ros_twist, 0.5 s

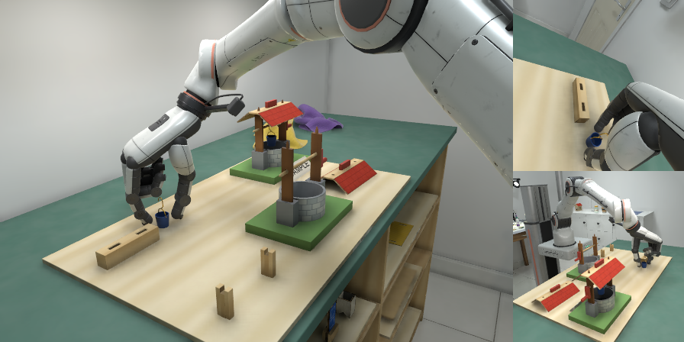R 728 -188 37, 1 0 -100, 54 84 1, 18, tips 21 39 176, 22 95 178, 9 62 105, -14 57 94, -30 55 84. Base. Camera 211 282 361, 51 -79 -34, -84 -54 -2

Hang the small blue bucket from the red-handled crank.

twist: {linear: {x: 0.000, y: 0.000, z: 0.000}, angular: {x: 0.00, y: 0.00, z: 0.00}}
gripper: {position: 0.007}
thumb: {thumb_x: 0.000, thumb_y: 0.010, thumb_z: 0.000}
index: {index_x: 0.001, index_y: -0.016, index_z: 0.000}
middle: {middle_x: 0.000, middle_y: 0.000, middle_z: 0.000}
ring: {ring_x: 0.000, ring_y: 0.000, ring_z: 0.000}
little: {little_x: 0.000, little_y: 0.000, little_z: 0.000}
cmd_vel: {linear: {x: 0.000, y: 0.000}, angular: {z: 0.000}}
